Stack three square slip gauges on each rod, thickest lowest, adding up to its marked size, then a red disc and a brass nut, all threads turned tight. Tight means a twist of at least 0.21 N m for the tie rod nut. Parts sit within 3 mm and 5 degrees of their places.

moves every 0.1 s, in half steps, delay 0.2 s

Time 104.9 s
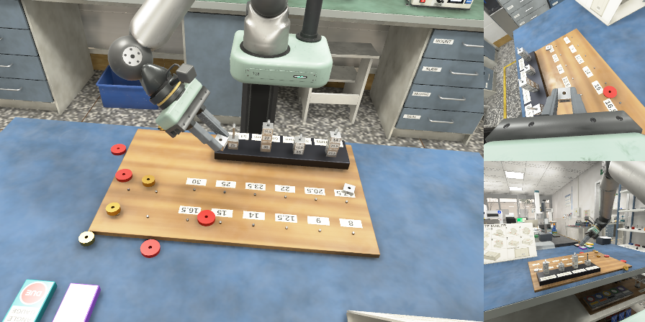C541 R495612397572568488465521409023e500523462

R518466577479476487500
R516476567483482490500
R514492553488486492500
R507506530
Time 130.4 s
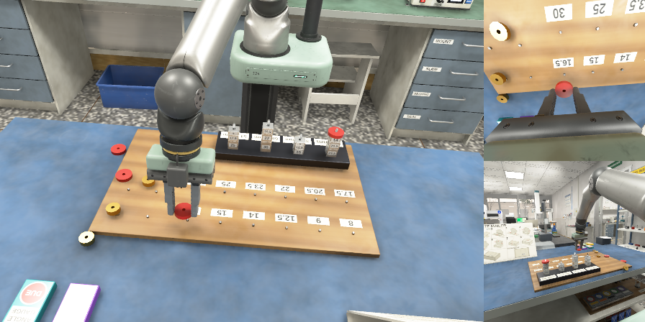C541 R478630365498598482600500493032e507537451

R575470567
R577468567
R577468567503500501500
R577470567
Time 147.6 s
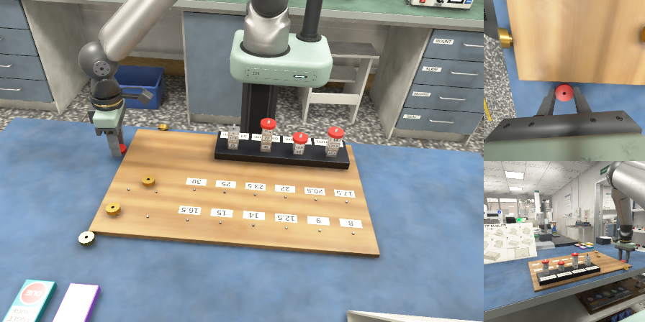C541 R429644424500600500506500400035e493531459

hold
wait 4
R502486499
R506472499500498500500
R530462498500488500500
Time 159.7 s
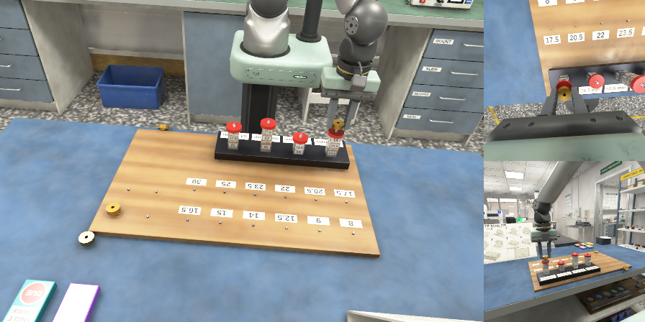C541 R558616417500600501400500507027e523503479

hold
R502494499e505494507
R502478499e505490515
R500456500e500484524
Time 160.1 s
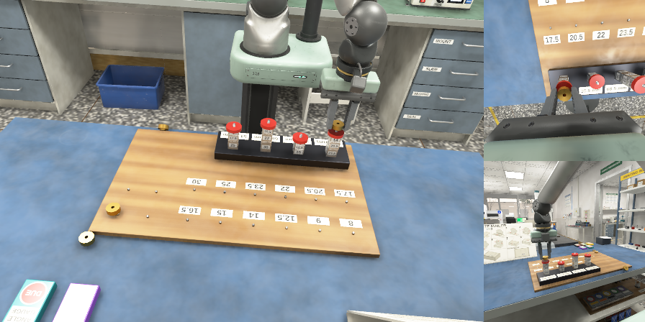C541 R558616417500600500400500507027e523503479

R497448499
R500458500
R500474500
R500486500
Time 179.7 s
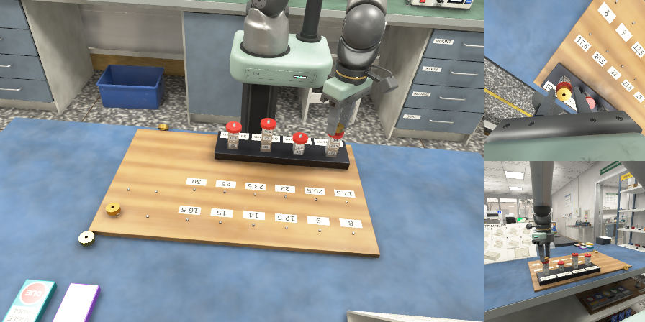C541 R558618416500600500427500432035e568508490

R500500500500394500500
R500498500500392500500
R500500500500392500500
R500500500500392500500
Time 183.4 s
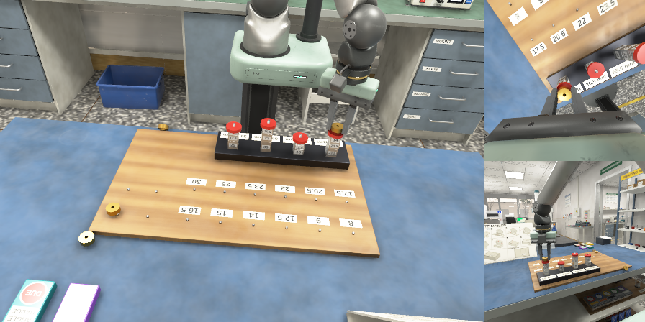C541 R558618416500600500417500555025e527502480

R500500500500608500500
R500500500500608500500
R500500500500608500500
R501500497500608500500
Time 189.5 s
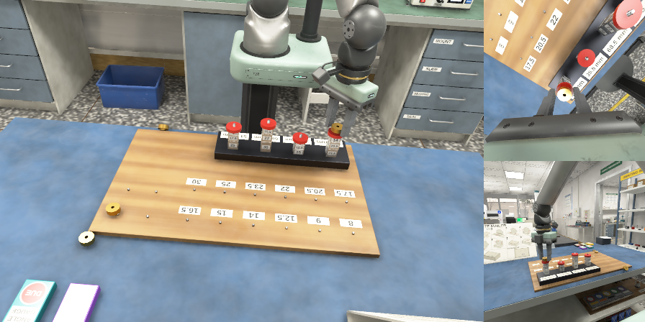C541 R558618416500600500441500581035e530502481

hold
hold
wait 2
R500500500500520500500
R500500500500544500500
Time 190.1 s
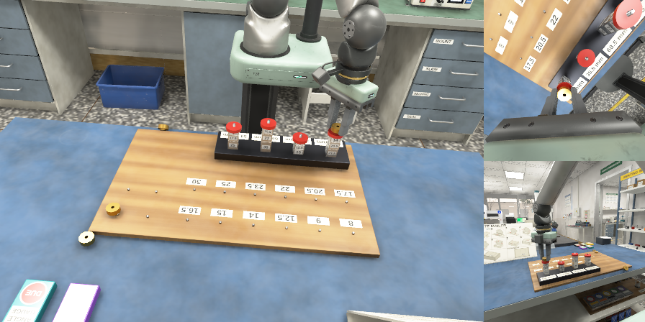C541 R558618416500600500441500581025e530502481

R500500500500572500500
R500500500500596500500
R500500500500606500500
R500500500500608500500
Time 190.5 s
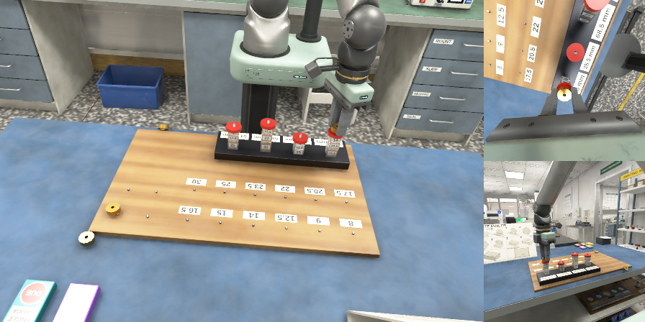C541 R558618416500600500480500598025e533502482

R501500497500608500500
R501500497500610500500
R501500497500610500500e534500509
R501500497500608500500
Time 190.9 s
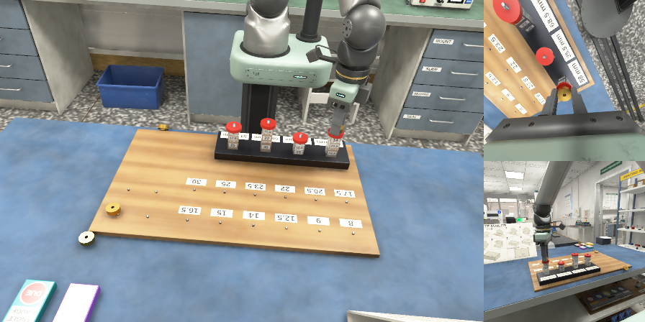C541 R558618417500600500558500581025e539501483

R499500498500608500500
R499500498500610500500
R499500498500610500500
R499500498500608500500
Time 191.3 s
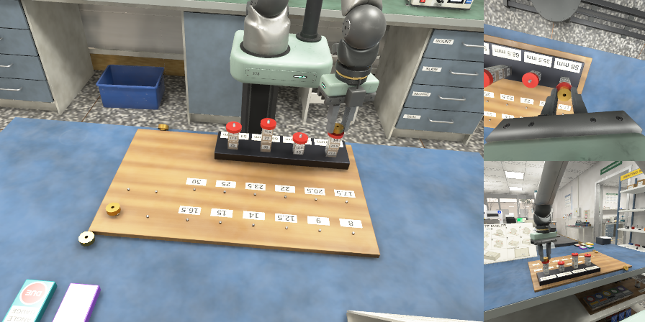C541 R558618417500600500599500511025e545502485

R498500496500608500500
R498500496500608500500
R498500496500610500500
R497500497501606502500e539510509
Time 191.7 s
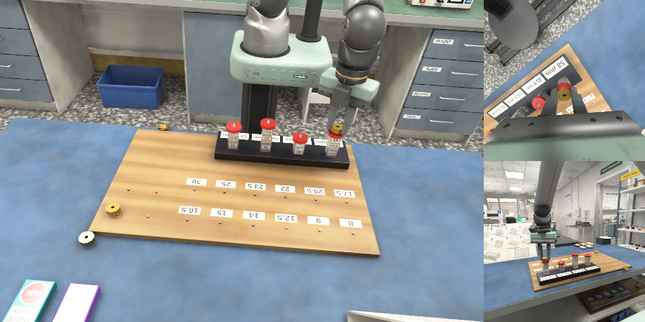C541 R558618417500600500575500434025e552503487

R497500499499582503500
R497500499498556501500
R499500498500532500500
hold
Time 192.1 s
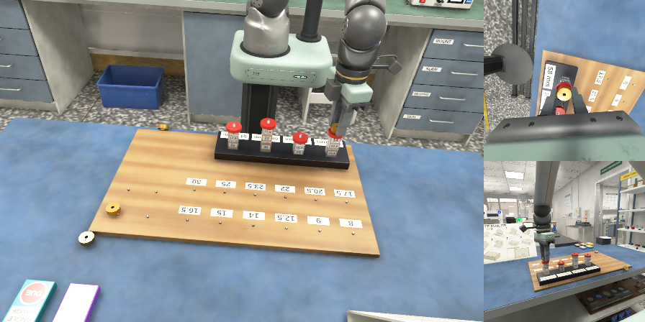C541 R558618416500600500517500402027e559504488

hold
R502500499500520500500
R502500499500536500500
R502500499500528500500
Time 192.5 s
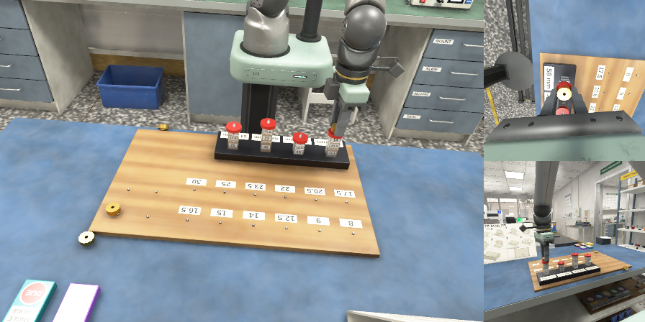C541 R558618416500600500506500400027e560505488

R499500498
hold
hold
R499500498498526501500
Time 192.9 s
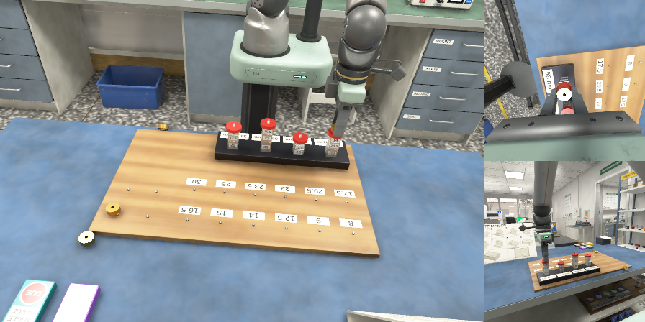C541 R558618416500600501490501400027e561505489

R499500498498548501500
R499500498500536500500
hold
R499500498
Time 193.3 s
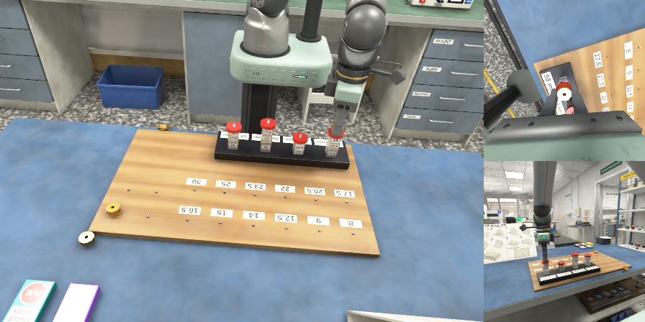C541 R558618416500600500469500405026e563506489

hold
R499500498498504501500
R499500498500526500500
R499500498500546500500
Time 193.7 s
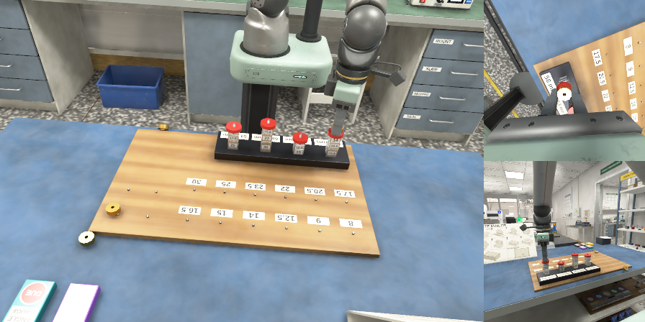C541 R558618416500600500466500406026e564506489

R501500497498536501500
hold
R499500498500504500500
hold
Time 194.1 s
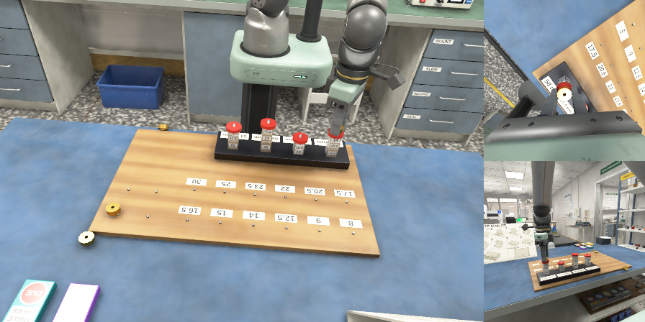C541 R558618416500600500446500416026e566507490

hold
R499500498499532498500
R499500498499558498500
R499500498500542500500
R497500499501516502500
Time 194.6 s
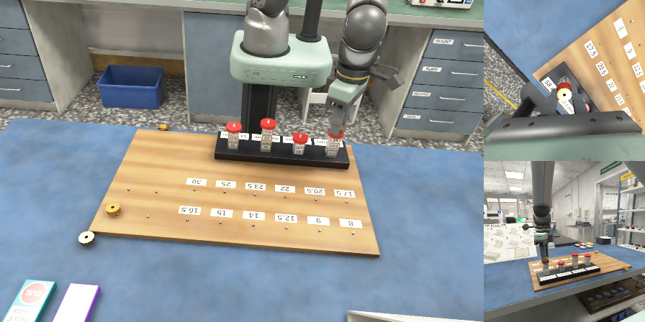C541 R558618416500600500438500422027e567507490

hold
hold
R498502501498526501500
R498502501498548501500
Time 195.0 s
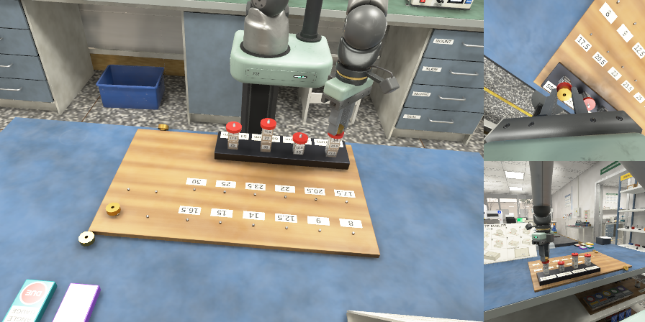C541 R558618416500600501424500435027e569508490

R499502498500536500500
R499500498
hold
hold
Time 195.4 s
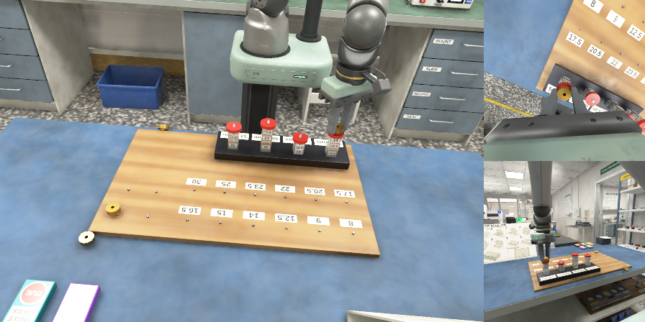C541 R558618416500600500411500455026e571510491

R499500498500494500510
R499500498500486500500
R500500500500452500500
R501500502500418500500e477488497
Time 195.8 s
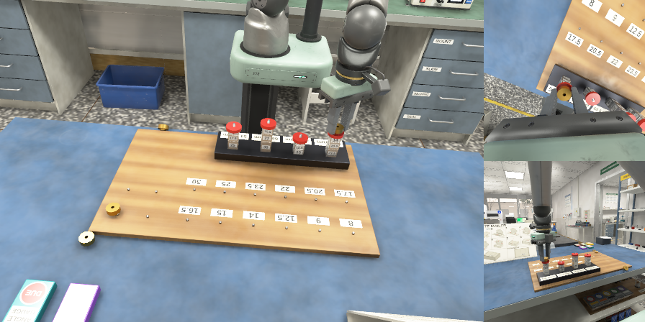C541 R558618416500600500411500454036e571510491

R498500501500402500500
R500500500500406500500
R500498500500444500500
R500500500500482500500
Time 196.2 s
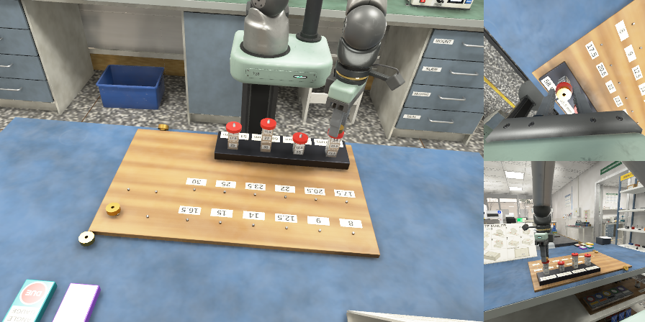C541 R558618416500600500453500411036e566507490

hold
hold
R500500500500500500464
hold
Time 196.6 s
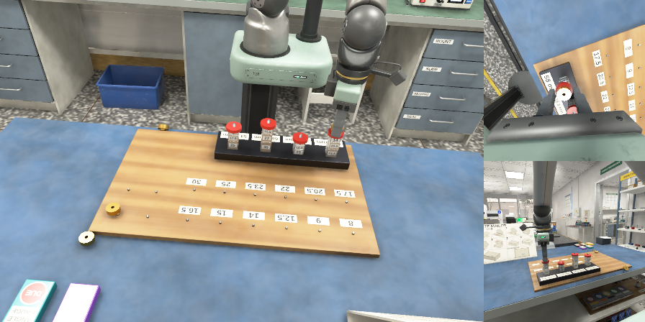C541 R558618416500600500469500405036e564506489

hold
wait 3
R499500498500530500500
R499500498500556500500
R501500497498542501500
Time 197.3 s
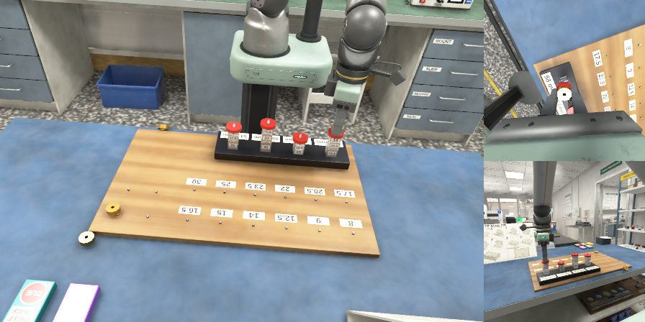C541 R558618416500600500469500405026e564506489

hold
hold
hold
R499500498500526500500
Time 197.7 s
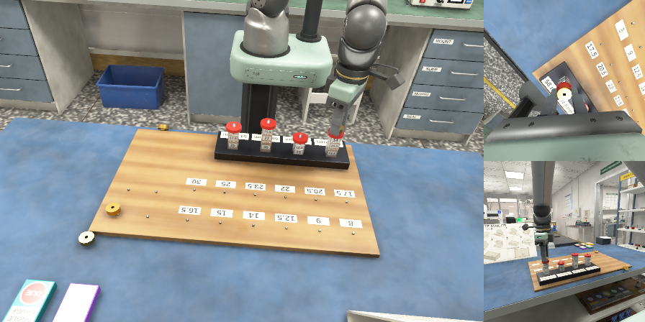C541 R558618416500600500445500417026e566507490

R499500498500546500500
R499500498500534500500
R499500498498514501500
hold
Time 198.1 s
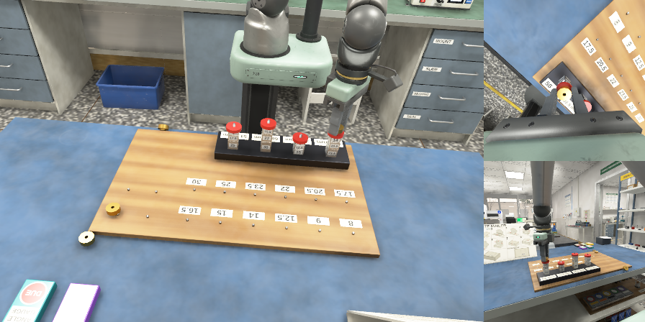C541 R558618416500600500432500427027e568508490

hold
R499500498500528500500
R499500498500550500500
R499500498500536500500
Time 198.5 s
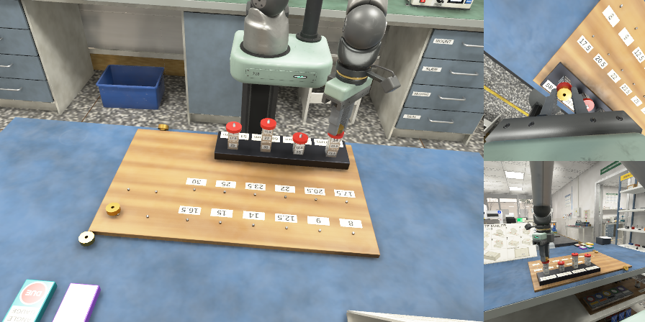C541 R558618416500600500427500431027e568508490

R498500501500514500500
hold
hold
R498500501501496502510
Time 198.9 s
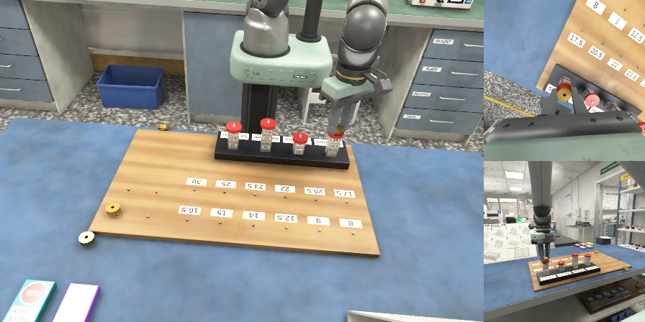C541 R558618416500600500413500451026e571509491

R498500501501486502500
R500500500500452500500
R500500500500418500500
R500500500500404500500
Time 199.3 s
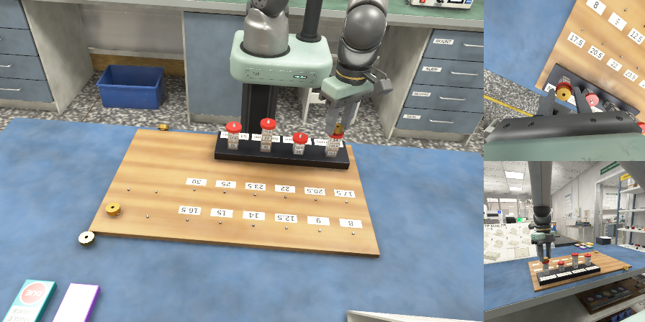C541 R558618416500600500415500448036e570509491

R500500500500408500500
R500498500500444500500
R500498500500482500500
hold
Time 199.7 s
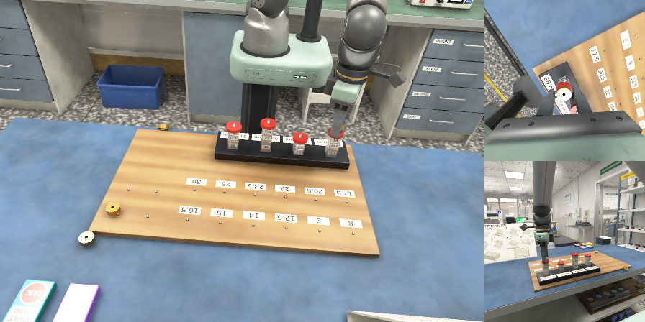C541 R558618416500600500465500406036e563506489

hold
R500502500500500500464
hold
hold
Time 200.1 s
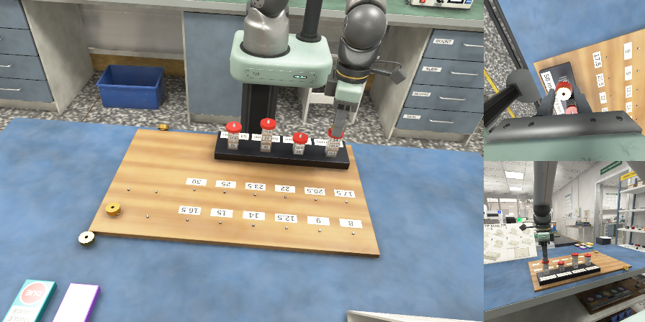C541 R558618416500600500473500404036e562506489

hold
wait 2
R501500497499532498500
R501500497499558498500e525510507
R499500498500542500500
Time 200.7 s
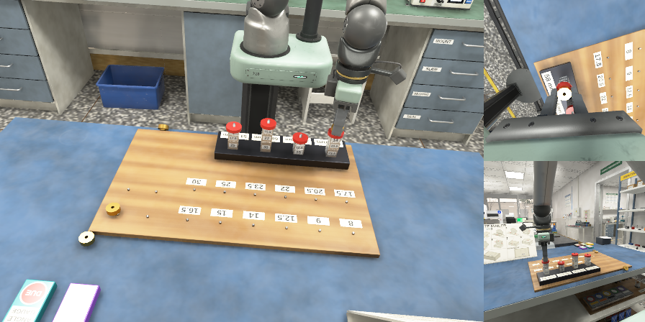C541 R558618416500600500470500405026e562506489

hold
hold
R499500498498502501516
hold
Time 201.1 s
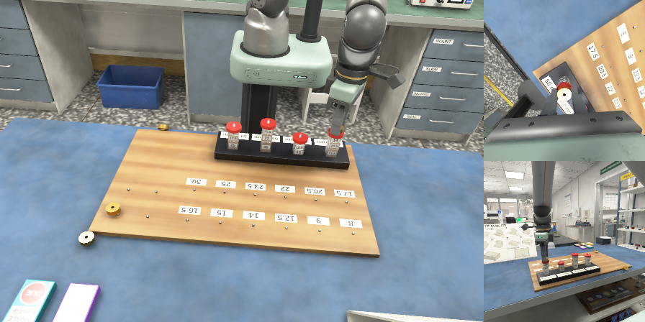C541 R558618416500600500449501414026e566507490

hold
hold
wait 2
R498484501
R494470501500496500500
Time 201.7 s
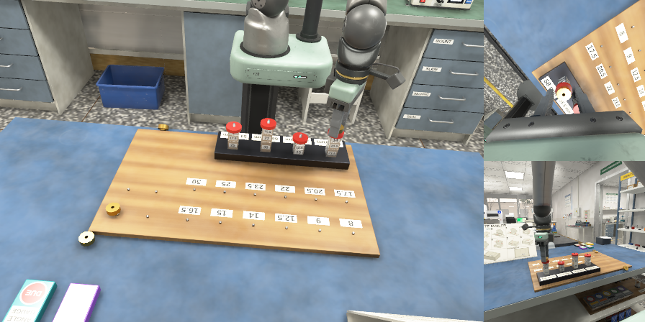C541 R558618416500600500448500415042e566507490

R474464492500486500500
R452468480500476500500
R426482471502464499500
R409496466500456500500
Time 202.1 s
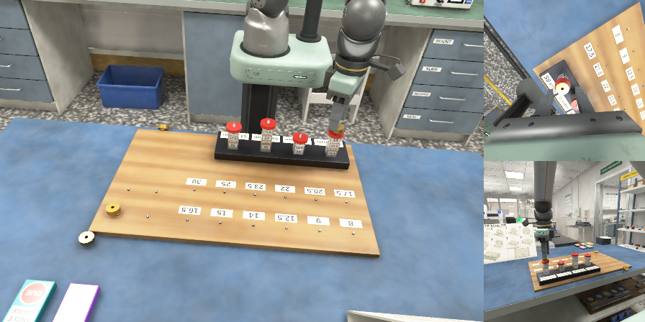C541 R555613415500600499452499412042e563505491

R401506463500450500500
R402510464500446500500
R403512462500442500500
R403514464500438500500
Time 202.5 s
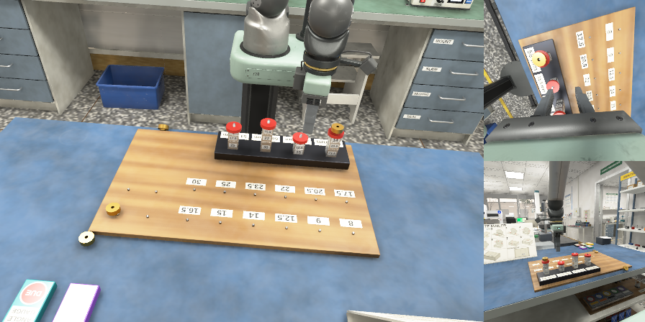C541 R537611408500600500482500402042e553505484

R403514464500436500500
R402514464498436501500
R403512464498434501500
R403512464500432500500
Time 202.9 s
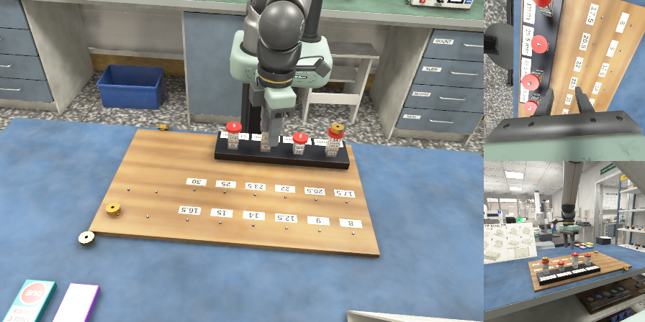C541 R515614400500600501529500404042e540509474

R403514462500434500500
R401514463498434501500
R403512464498434501500
R403512464500436500500
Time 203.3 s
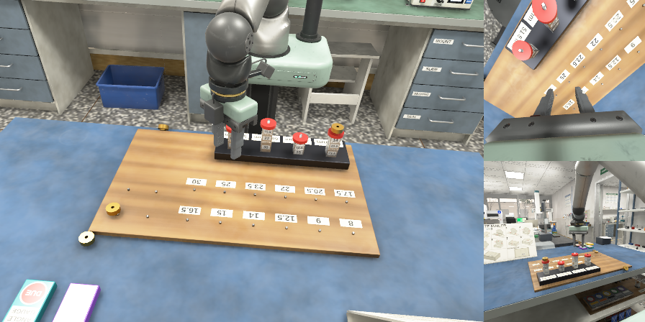C541 R493617392500600501572500430042e525515465

R403514464500438500500
R403514464498438501500
R403514464498442501500
R403516464500446500500
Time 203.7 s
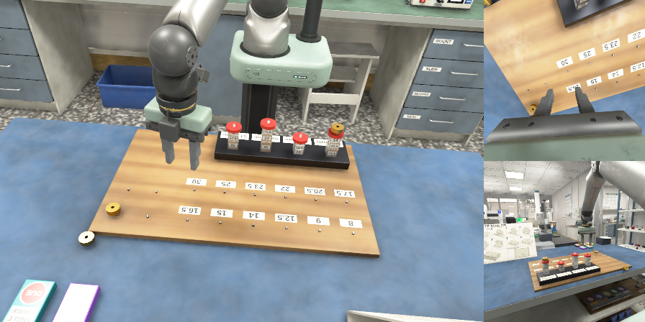C541 R472619384500600500596500472042e509525458

R408524464500450500500
R413532466498456501500
R434540474498466501500
R458544484498474501500
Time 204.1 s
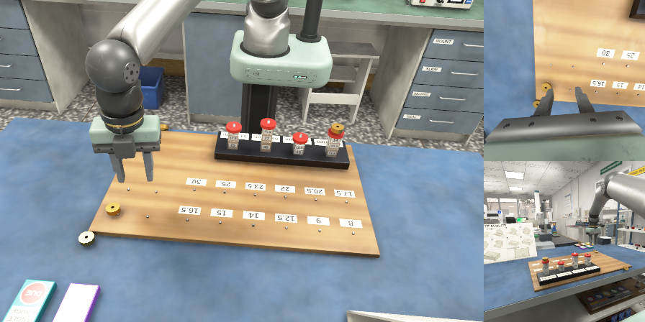C541 R450623376500600501599499514042e492543453

R481536491498486501500
R493526494
R499512498
hold
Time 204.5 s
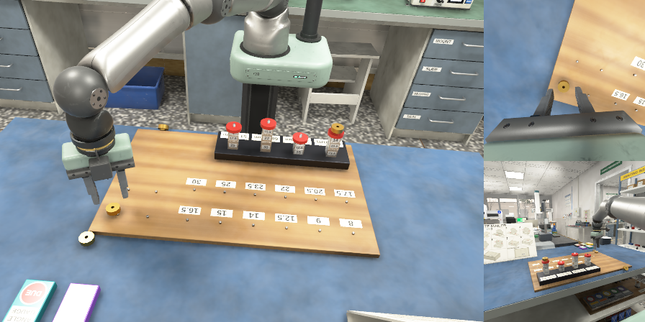C541 R440632372500600500594500534042e483561451

hold
hold
R500508500
R500516500
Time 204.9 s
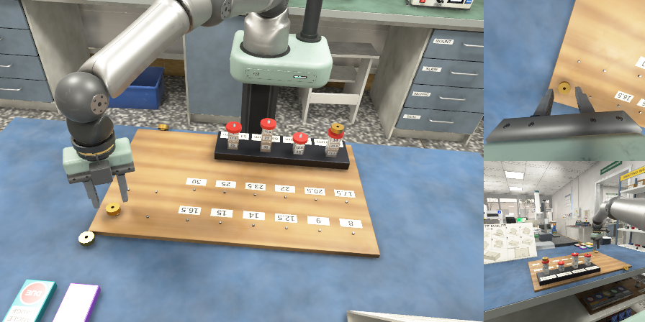C541 R440634372500600500594500534042e483561450

R501524502
R501526502
R500522500
R500514500
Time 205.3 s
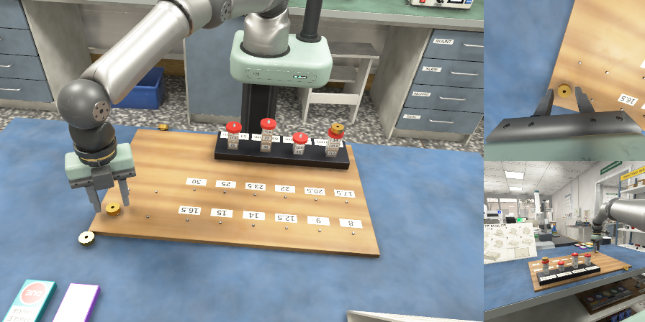C541 R440638372500600500594500534042e483562450

R500506500
hold
hold
hold
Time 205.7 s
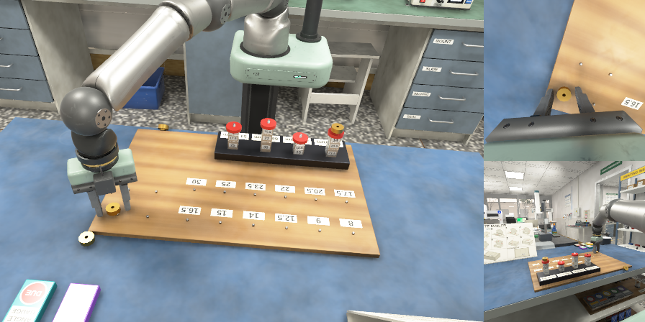C541 R440640372500600500594500534042e483564450

R500500500500500500460
R500500500500500500460
R500500500500500500468
hold
hold
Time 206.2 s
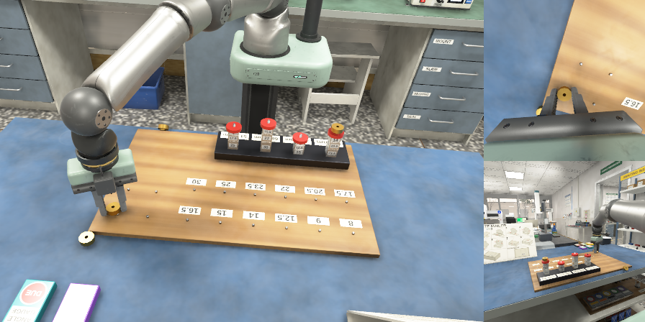C541 R440640372500600500594500534027e483564450

hold
R500488500
R505474502500496500500
R525462513500484500500
R552460523500470500500e542398512
R574460535498456501500
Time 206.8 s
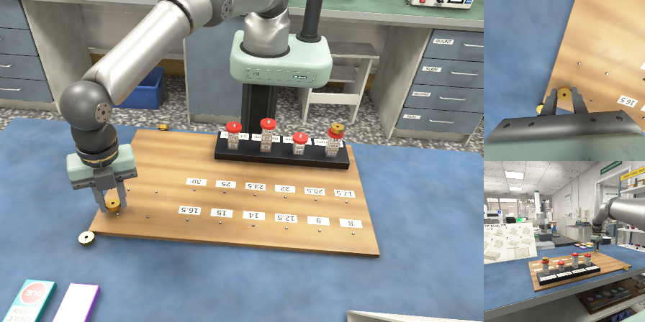C541 R441637373500600500593500536027e484562450

R588466542498446501500
R594470546501438502500
R595472543501434502500
R593472542500432500500
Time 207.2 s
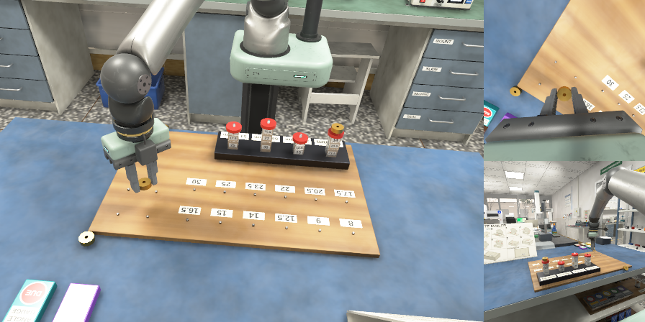C541 R458629381500600498574502567027e494537455

R588474542500430500500
R587476540499430503500
R585474539499430503500
R583474540501430502500
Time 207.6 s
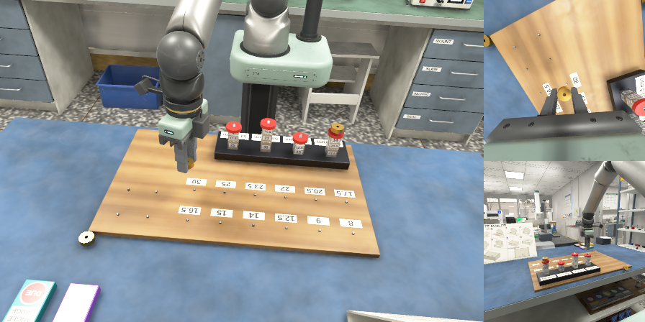C541 R478623390500600497530503595027e502520464

R582476538500430500500
R584476537498430501500
R585474539499430503500
R585474539500430504500
